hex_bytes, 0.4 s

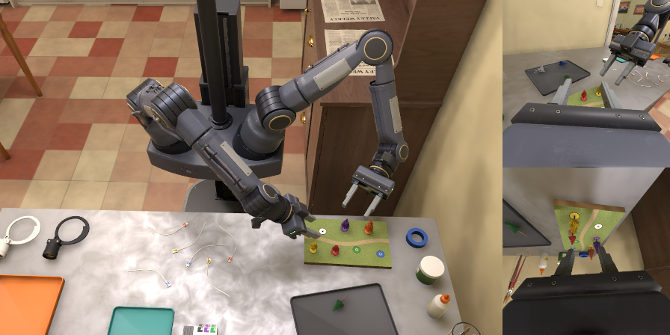R 146 1054 612, 68 73 7, -14 4 99, 46. L 267 1021 649, -58 17 -80, -81 0 59, 56. Camera 1962, -2 79 62, 100 3 0

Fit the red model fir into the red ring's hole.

8799435C38008008009438038048008008008007E7
